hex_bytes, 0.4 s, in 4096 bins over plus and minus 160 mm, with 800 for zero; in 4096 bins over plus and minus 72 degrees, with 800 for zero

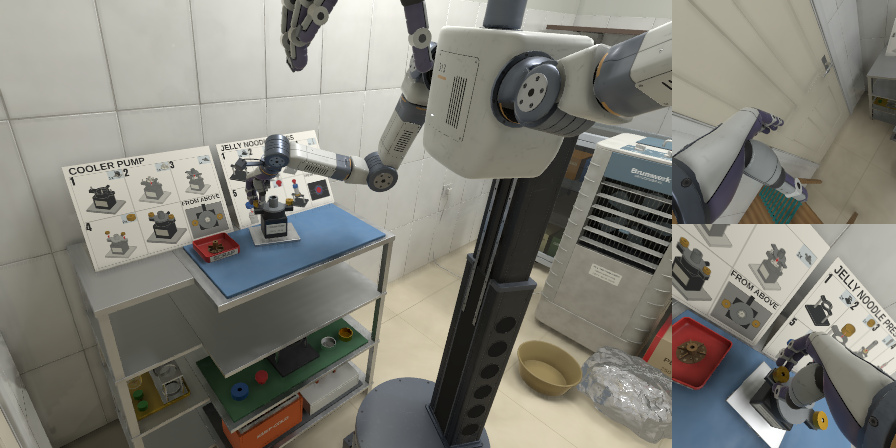R -216 535 1131, 0 100 1, -60 0 80, 24, tips 13 27 124, 24 67 125, 6 65 125, -10 40 60, -22 40 54. L 25 30 377, 0 100 0, 98 0 22, 96, tips 15 12 123, 21 -106 124, 4 -106 125, -13 -107 122, -28 -104 102. Camera 676, 3 47 88, 100 -6 0

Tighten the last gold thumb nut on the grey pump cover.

7F07FB8037FE7FA321F2782B8937DD7F47C57F78007B27EB8027FD82B80B7F982D802800800800800801000800800800800800800800800800800800800800800800
